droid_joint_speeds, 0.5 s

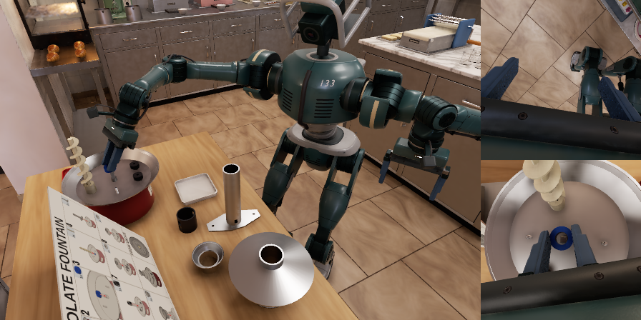R joints 102 50 -97 78 -107 69 44, 648 -363 165, 55 -13 -82, -23 -97 0, 29. L joints 147 93 -124 133 -76 108 -137, 279 359 151, 0 0 -100, 0 -100 0, 110. Torso joints 291. Base. Camera 1003 349 668, -66 -47 -58, -56 83 -2

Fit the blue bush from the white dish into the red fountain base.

[-0.04, 0.02, -0.01, 0.03, -0.03, -0.04, 0.03, 0.76, 0.00, 0.00, 0.00, 0.00, 0.00, 0.00, 0.00, 0.00, 0.000, 0.000, 0.000, 0.000]
